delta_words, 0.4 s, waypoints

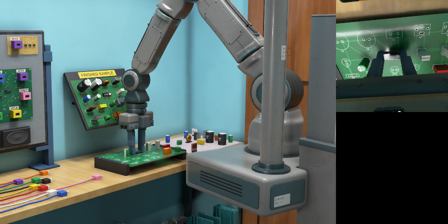R -99 377 1648, 0 100 0, 66 0 75, 30. Base. Camera 407, 0 15 99, 100 0 0

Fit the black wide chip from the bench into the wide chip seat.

R right 1 tipaway 0 open 10 B500500500
